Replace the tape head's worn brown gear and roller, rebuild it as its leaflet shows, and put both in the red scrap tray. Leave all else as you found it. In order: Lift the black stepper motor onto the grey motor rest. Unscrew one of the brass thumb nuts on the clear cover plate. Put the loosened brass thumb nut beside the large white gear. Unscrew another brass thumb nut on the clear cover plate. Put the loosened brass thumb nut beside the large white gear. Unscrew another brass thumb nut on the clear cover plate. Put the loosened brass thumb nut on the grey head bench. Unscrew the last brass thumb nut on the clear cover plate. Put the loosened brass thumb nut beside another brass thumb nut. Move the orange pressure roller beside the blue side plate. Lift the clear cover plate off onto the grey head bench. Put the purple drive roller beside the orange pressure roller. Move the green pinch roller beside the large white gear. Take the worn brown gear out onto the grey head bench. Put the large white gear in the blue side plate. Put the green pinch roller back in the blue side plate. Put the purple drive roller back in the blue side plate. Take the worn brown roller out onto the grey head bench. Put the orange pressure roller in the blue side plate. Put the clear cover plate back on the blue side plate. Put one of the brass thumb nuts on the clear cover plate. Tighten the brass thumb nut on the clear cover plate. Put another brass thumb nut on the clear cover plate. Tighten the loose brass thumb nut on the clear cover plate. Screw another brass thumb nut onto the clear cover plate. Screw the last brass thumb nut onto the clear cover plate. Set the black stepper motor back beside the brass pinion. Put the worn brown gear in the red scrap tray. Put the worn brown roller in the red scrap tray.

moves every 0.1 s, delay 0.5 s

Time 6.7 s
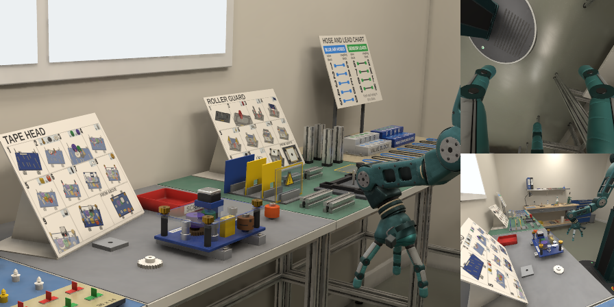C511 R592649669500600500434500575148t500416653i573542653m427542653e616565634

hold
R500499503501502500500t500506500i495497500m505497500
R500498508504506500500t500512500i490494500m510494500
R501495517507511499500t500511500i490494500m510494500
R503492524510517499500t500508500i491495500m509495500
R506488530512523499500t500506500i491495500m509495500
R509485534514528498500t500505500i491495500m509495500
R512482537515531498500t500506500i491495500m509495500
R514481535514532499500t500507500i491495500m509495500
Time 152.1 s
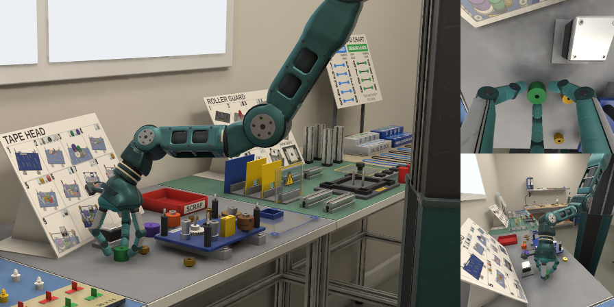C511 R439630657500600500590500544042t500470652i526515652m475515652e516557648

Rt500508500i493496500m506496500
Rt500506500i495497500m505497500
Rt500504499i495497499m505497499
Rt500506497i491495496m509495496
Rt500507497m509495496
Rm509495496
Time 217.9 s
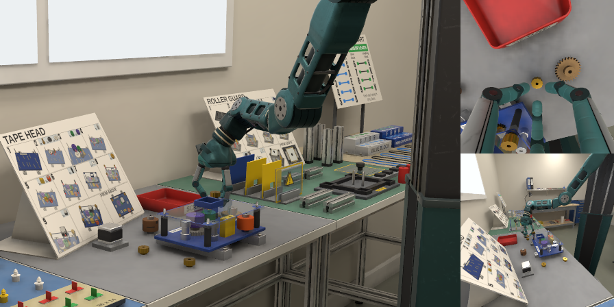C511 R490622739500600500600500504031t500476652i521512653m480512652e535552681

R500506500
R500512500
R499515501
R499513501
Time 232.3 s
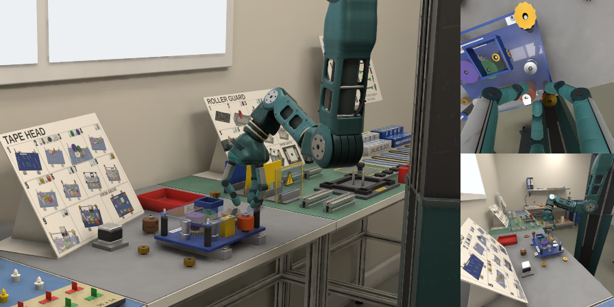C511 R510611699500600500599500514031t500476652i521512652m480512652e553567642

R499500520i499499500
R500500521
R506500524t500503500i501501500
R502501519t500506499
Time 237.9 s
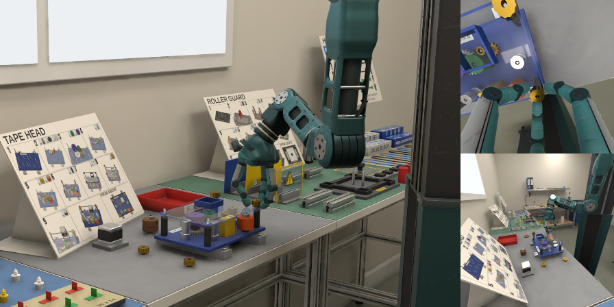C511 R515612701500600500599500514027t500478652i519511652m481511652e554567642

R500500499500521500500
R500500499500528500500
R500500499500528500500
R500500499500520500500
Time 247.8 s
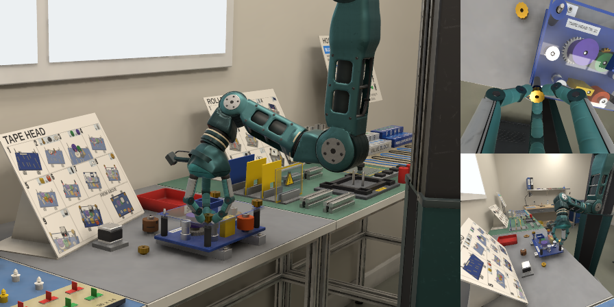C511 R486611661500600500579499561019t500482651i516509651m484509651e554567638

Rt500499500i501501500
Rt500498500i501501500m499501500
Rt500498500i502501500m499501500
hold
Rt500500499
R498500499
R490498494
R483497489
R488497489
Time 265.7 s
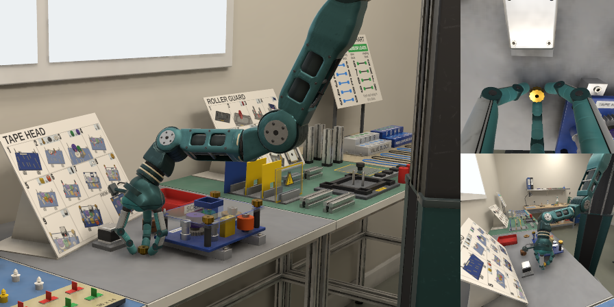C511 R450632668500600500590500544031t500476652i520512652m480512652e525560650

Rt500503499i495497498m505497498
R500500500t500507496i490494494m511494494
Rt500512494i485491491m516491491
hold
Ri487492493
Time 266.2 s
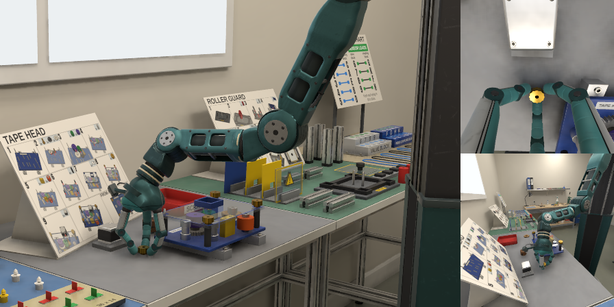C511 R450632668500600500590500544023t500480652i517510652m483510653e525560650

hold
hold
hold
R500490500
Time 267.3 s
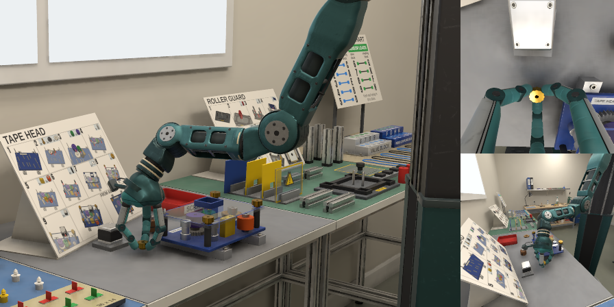C511 R449628668500600500590500544019t500481651i515509651m485509652e526560650

R518476517500508499500
R515490515500507499500
R510507510500504499500
R505518505
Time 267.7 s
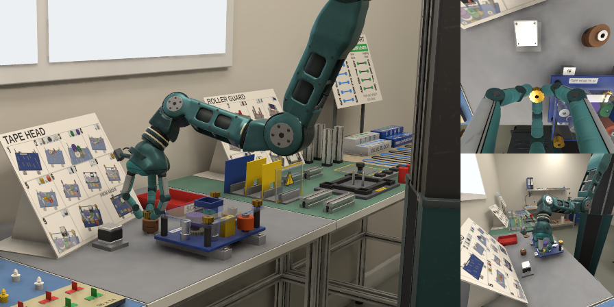C511 R453610671499600500592501540019t500481651i515509651m485509652e528561650

R502519502i488492494m514491492
R500514500m514491492
R500507500i488492493m514491492
Ri488492493m513491492
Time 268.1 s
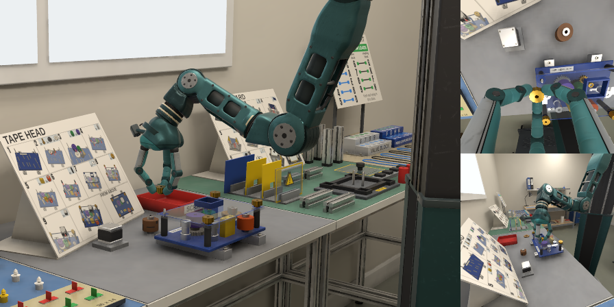C511 R459599678499600500595501530019t500481651i515509651m485509652e531562652

Ri488492493m513491492
Ri488492493m513490492
Ri488492493m513490492
Ri488492493m513490492
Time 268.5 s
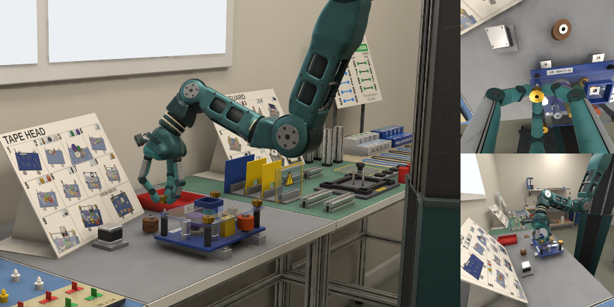C511 R461606680500600500596500529019t500481651i515509651m485509652e532563651

Ri488492493m513490492
Ri488492493m513490492
R500500500i488492493m513490492
R500503500i488492493m513490492
R499506501i488492493m513490492
R499508500i488492493m513490492
R500508500i488492493m513490492
R500508500i488492493m513490492
R500506500i488492493m513490492
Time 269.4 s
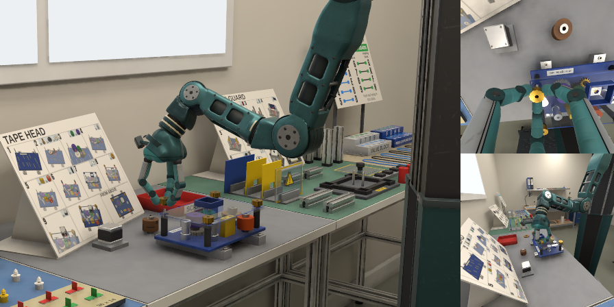C511 R461606679500600500596500529019t500481651i515509651m485509651e533563651

R500503500i488491493m513490492
Ri488491493m513490492
Ri488491493m513490492
Ri488491493m513490492
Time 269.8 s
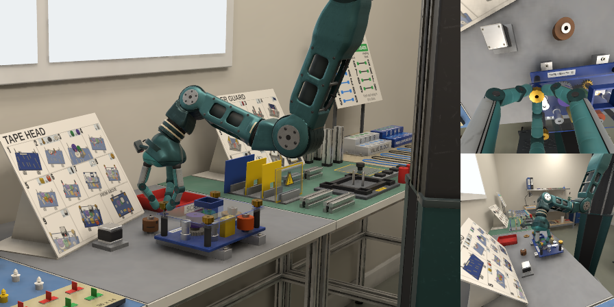C511 R460609680500600500596500529019t500481651i515509651m485509651e533563651

Rt500509496i491493495m510492494
Rt500503499i497498499m503497499
Rt500499500i501500500m499500500
Rt500499500
Rt500498500i501501500m499501500
Rt500498500i502501500m498501500
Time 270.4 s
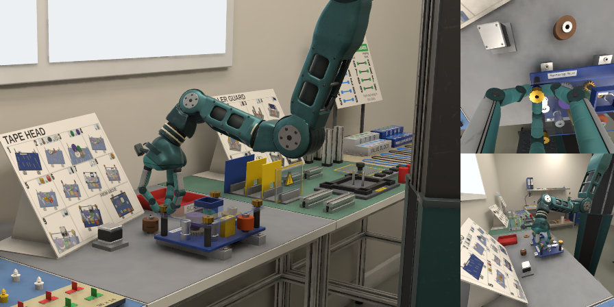C511 R461611680500600500596500529021t500481652i516509652m484509652e533563651

R500501500t500498500
Rt500499500
R498500500i502501500m498501500
R489498498t500499500i502501500
R481496495
R485497493i502501500m499500500
R496499493
R510501495
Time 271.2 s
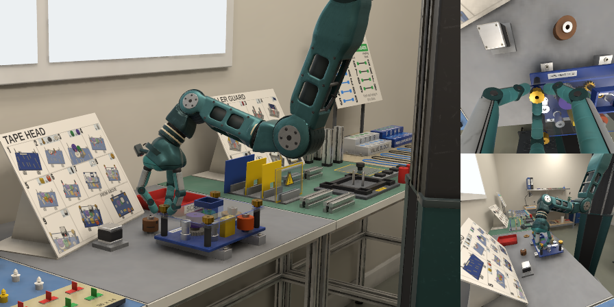C511 R460611680500600500596500529027t500478652i518510652m481511652e533563651

R518500496t500499501i500500501
R521500491
R520501485
R517501493i493496498
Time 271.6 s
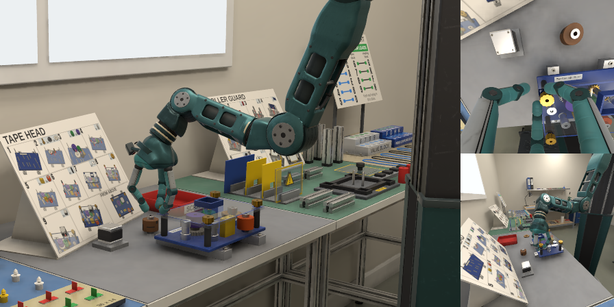C511 R455610678500600500596500529030t500477652i520512652m479512652e529562651

R512501506i491495497
R502500516i495497498
R495501519i500500499
R497500523i502501500
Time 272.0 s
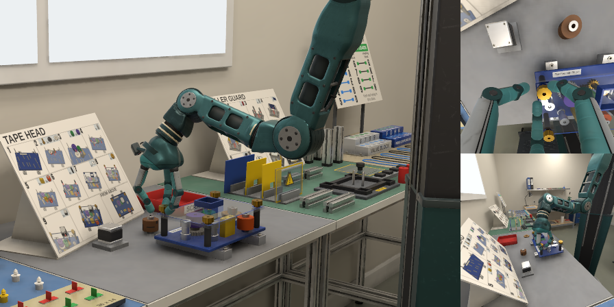C511 R460610676499600501596500530036t500476653i526515654m479512652e534563649

R503500525t500503499i502501501
R498500517t500506498
R490500506t500508497
R485500494
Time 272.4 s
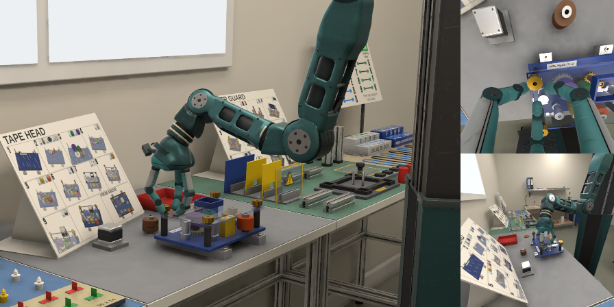C511 R465610677500600500596500529031t500476653i519511652m479512652e537564648

R486500486t500501500
R482500486t500498501
R478500490
R486500490m506497499
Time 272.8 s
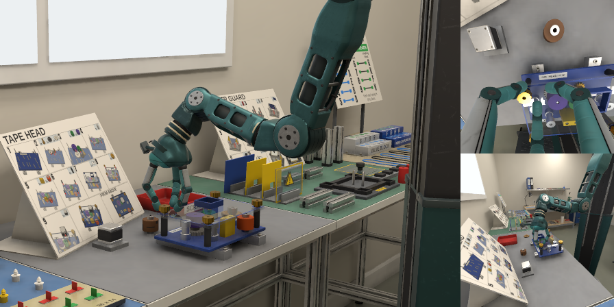C511 R463611685500600500596500529033t500474653i521512652m479512652e534563652

R499500488m508496498
R513500490m504498499
R520499494m501500500
R521500490m499501500
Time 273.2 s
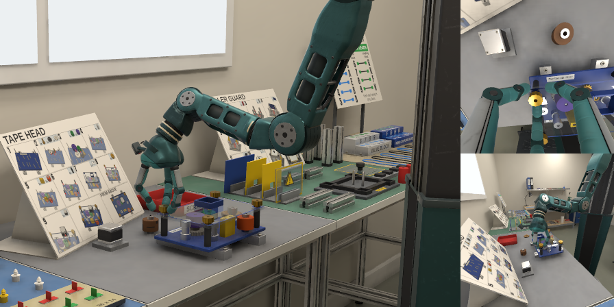C511 R458611681500600500596500530035t500477652i521512653m474515654e530562652

R520501485
R516501493i493496497
R511501507i491495497
R502500517i496498499
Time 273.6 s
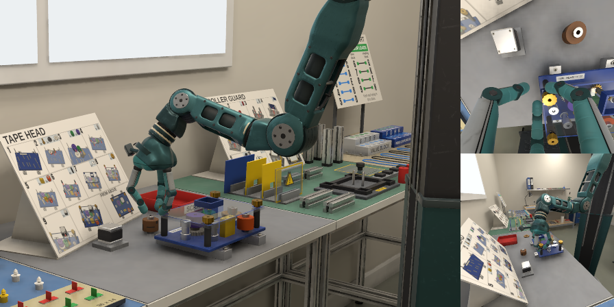C511 R456611677500600500596500529031t500476652i522512653m480511652e531562650

R495500519i500500501
R497500523i501501501
R502501525
R498501517t500507498
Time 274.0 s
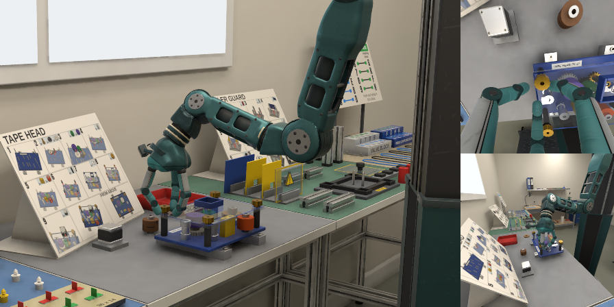C511 R464611674500600500596500529034t500476653i524514653m479512652e538564647

R490500506t500508498
R485499494t500503499
R485500486t500499500
R481500486
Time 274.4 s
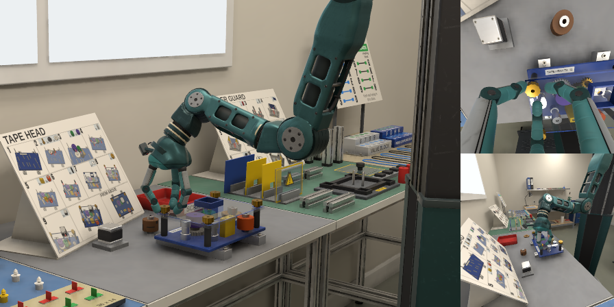C511 R463610681500600500595500530035t500470654i521512653m479512652e535563651

R478500490
R487500490m506496498
R500500488m508495498
R513500490m504498499
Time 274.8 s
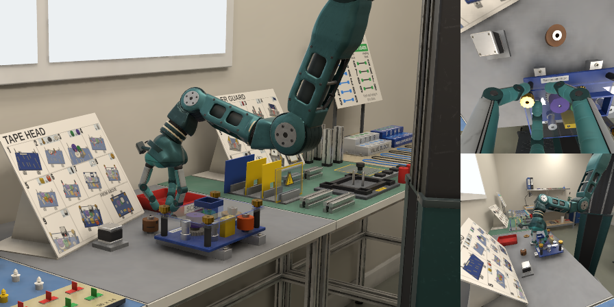C511 R460611685500600500596500529031t500477652i521512653m479512652e531562653

R519499493m501500500
R521500490m499501500
R520501485i496498498
R512501487i493496497
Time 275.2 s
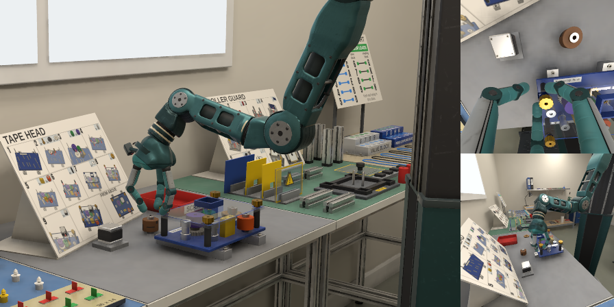C511 R454611679500600500596500529033t500476652i521512653m477513653e528561652

Ri491495496
R499500498i493496497
Ri494496498
hold
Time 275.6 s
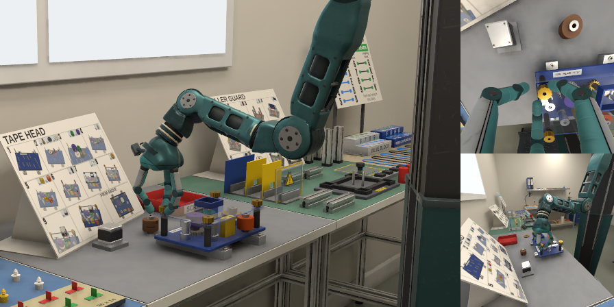C511 R460611676499600501596500530036t500475652i527516655m480512652e534563649

R501500503i494497498
R505500509
R505500514
R499500517i500500501
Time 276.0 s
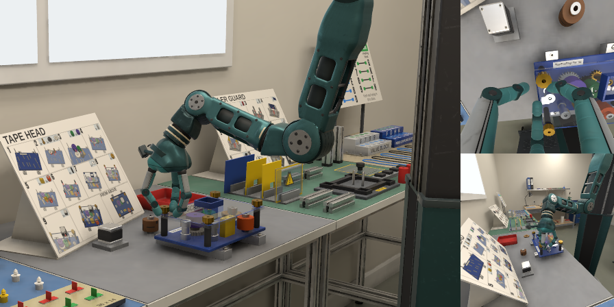C511 R464611673500600500596500529033t500475652i523513652m479512652e538564647

R496500520i503502502
R500500524
R501500523t500505499i503502501
R494501514t500508498
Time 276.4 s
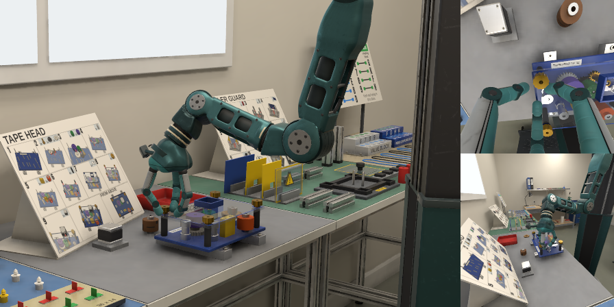C511 R465611675500600500596500529030t500475652i518511651m479512652e538564647

R487500502t500508498
R486500490t500502499
R485500486t500499500
R479500487m502499500
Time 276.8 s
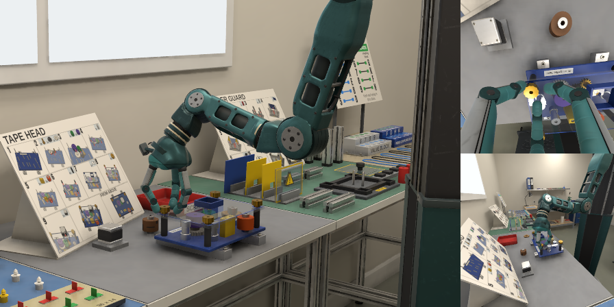C511 R463611682499600500595500530035t500469654i519511652m479512652e535563651

R480500490
R491500488m507496498
R505500488m508496498
R516500492m502499499
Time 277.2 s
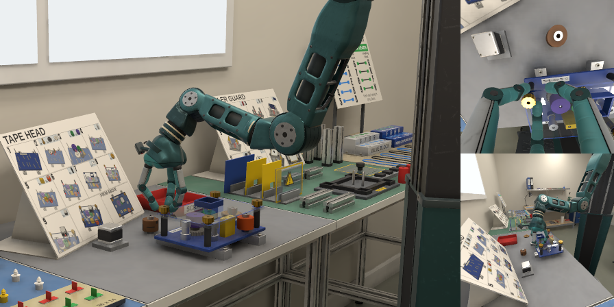C511 R460611684500600500596500529032t500478652i521512653m477513652e531562653

R521500493
R522501487m499501500
R519501488i495497498
R514501499i492495497
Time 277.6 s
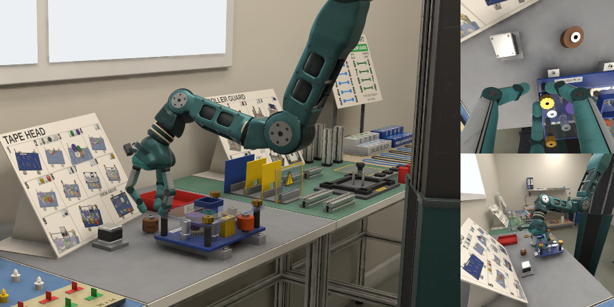C511 R454611678500600500596500530033t500476652i521512653m478513653e529561652

R507500511i492495497
R499500517i498499499
R496500521i501500500
R500500525i501501501
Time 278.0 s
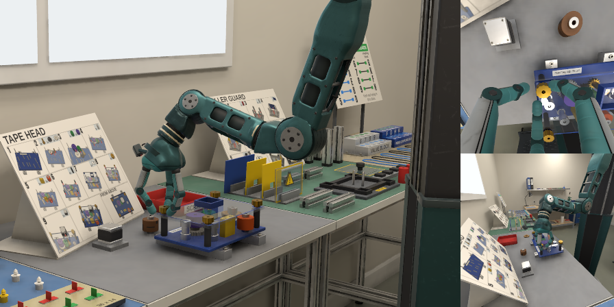C511 R461611676499600501596500529036t500476652i528516654m480512652e535564648

R501501523
R494501513t500508498
R487500501t500507498
R486500490t500502500
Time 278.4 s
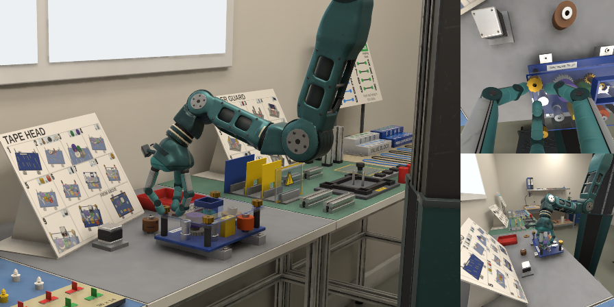C511 R465611677500600500595500530031t500475653i520511651m479512652e537564649

R485500486t500499500
R479500487m501499500
R480500490m505497499
R491500489
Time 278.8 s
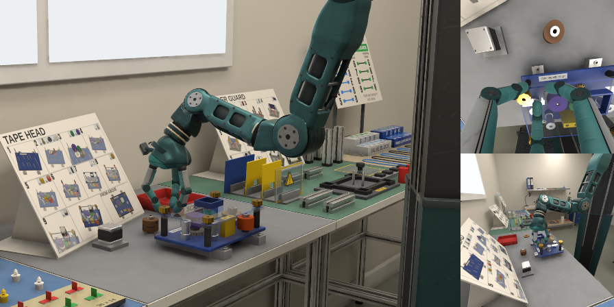C511 R462611685500600500596500529032t500475653i521512652m479512652e533562653

R505500488m507496498
R516500492m502499499
R521500493
R522501487m499501500
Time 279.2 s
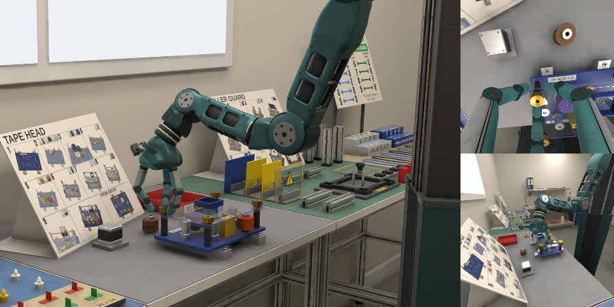C511 R457611681500600500596500530036t500476652i521512652m473515654e529561653

R519501487
R514501499i492496497
R508501511i492495497
R499500518i498499499
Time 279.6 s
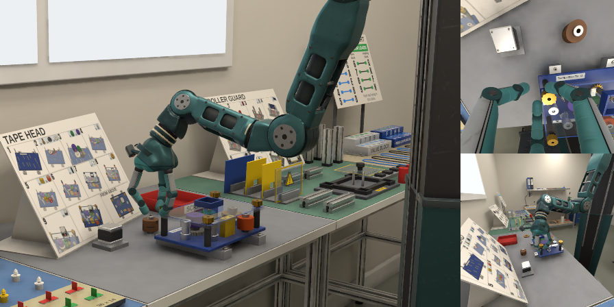C511 R457611677499600501596500530032t500476652i522513653m480511652e531562650

R496500520
R500500525t500501500i501501501
R501501523
R494500515t500509498
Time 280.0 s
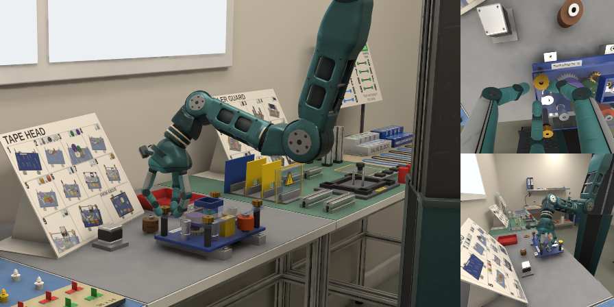C511 R464611675500600500596500529033t500476652i522513653m479512652e538564647

R487500502t500508498
R485500490t500502499
R485500486t500499500
R479499486
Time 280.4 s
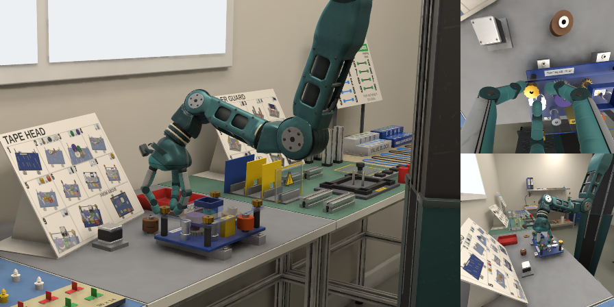C511 R463611681500600500595501530036t500469654i520512652m479512652e535563651

R477500486
R488500486m508496498
R504501488m508496498
R517500493m502499500
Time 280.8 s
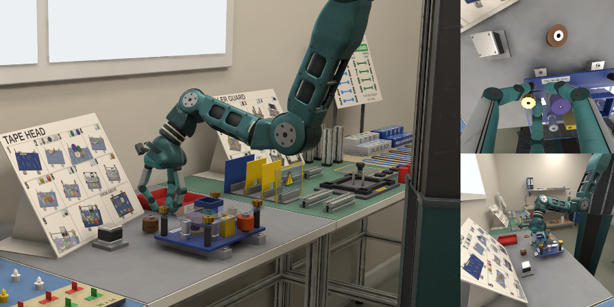C511 R460612684501600500596499529031t500478652i521512652m478513652e531562653

R522499494
R523501488
R520502486i495497498
R514502495i492496497
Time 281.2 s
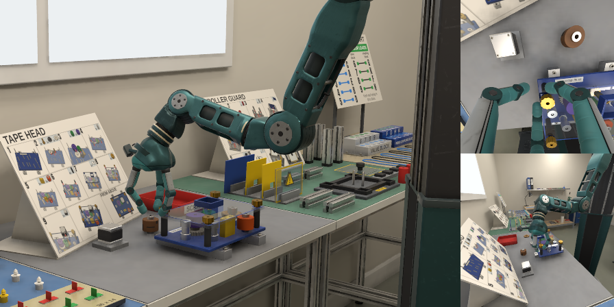C511 R454611678500600500596500530033t500476652i521512652m478513652e529561652

R504501508i492496497
R491500517i497498499
R485500516i500500501
R490500509i502501501
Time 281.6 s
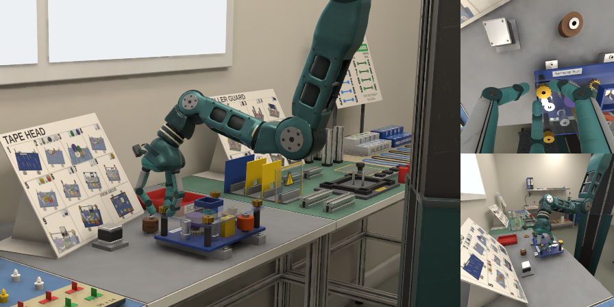C511 R461611676499600501596501530036t500476652i527516654m480512652e535564648

hold
R501500499m499500500
hold
Rt500502500i498499500m502499500
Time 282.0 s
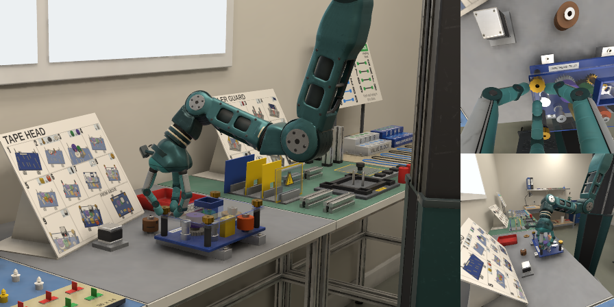C511 R463611677500600500596500529030t500476652i520511651m480512652e536564649

Rt500507500i493496500m507496500
Ri495497500m505497500
Rt500504499i494497498m505497498
Rt500507496i490494494m511494494
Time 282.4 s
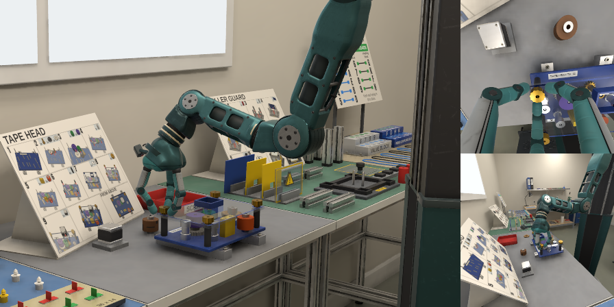C511 R460612679500600500596500529031t500476652i521512652m480512652e533563651

Rt500512494i485491491m516491491
R500500500500501500500t500508496i491495495m510494494
R500499500500511500500t500507497m510494495
R500499500500522500500
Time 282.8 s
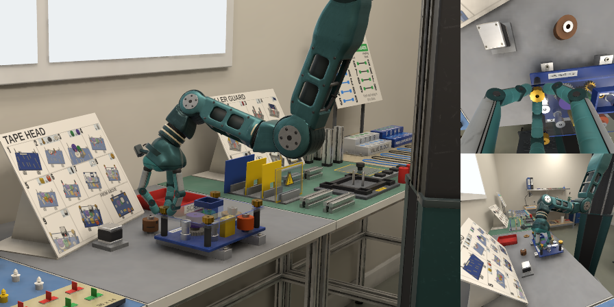C511 R460611679500600500596500529022t500481653i517510653m483510653e533563651

R500499500500527500500
R500499500500527501500t500508496i490494495m512493494
R500499500501519501500t500509496i488493494m513492493
Rt500510495i486492492m514491492
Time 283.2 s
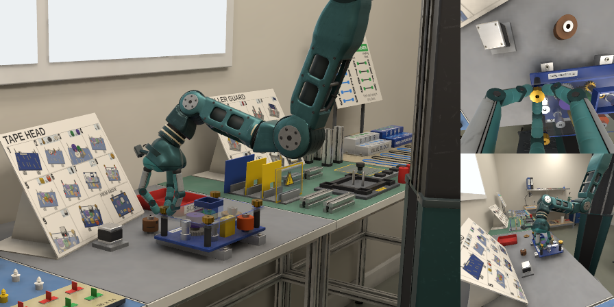C511 R461612679500600500596500529020t500482652i515509651m484509652e533563650

Rt500511495
Rm513492493
Rt500509496i488493494m510494494
Rt500503499i496497498m504497498
